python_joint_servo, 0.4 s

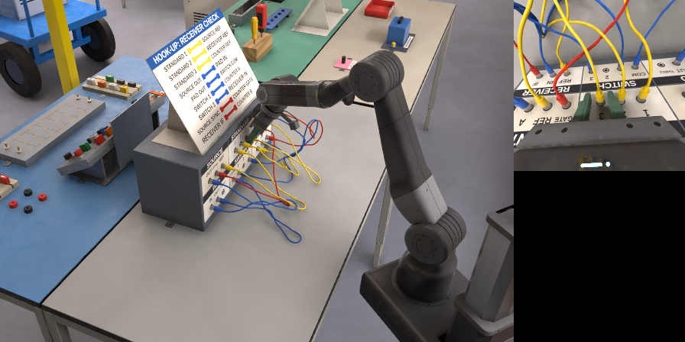R joints -22 39 70 11 45 -23, 676 219 167, 36 30 -88, -63 77 0, 30. Torso joints 451. Camera -656 863 1136, 72 -36 -60, -44 -90 0
arm.servo_j([-0.393, 0.672, 1.222, 0.195, 0.784, -0.399])
arm.gripper.move(0.030)
torso.move(0.451)

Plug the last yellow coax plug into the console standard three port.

arm.servo_j([-0.380, 0.586, 1.242, 0.190, 0.851, -0.398])
